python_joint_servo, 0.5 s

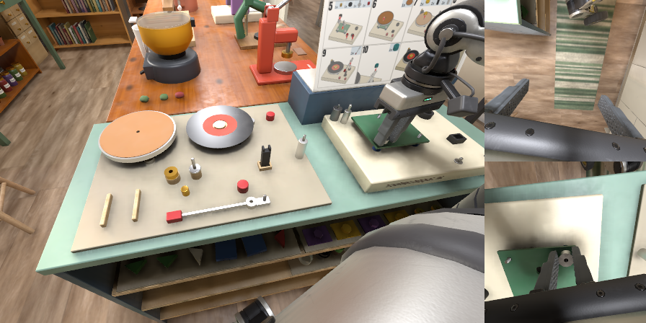R joints 89 112 -87 119 -89 92 -160, 244 -491 81, 0 0 -100, 23 97 0, 22. L joints 136 85 -106 125 111 -112 103, 290 350 209, -1 0 -100, -87 50 0, 110. Torso joints 324. Base. Head -32 48. Camera 107 -42 396, 57 -35 -74, -53 -85 0
right.servo_j([1.559, 1.960, -1.521, 2.076, -1.546, 1.604, -2.792])
right.gripper.move(0.022)
left.servo_j([2.366, 1.490, -1.851, 2.179, 1.937, -1.952, 1.798])
left.gripper.move(0.110)
torso.move(0.324)
base.move(0.000, 0.000, 0.000)
head.move(-0.558, 0.836)

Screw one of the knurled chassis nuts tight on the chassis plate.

right.servo_j([1.560, 1.954, -1.534, 2.081, -1.553, 1.590, -2.244])
right.gripper.move(0.000)
left.servo_j([2.365, 1.490, -1.852, 2.180, 1.936, -1.951, 1.799])
head.move(-0.555, 0.836)
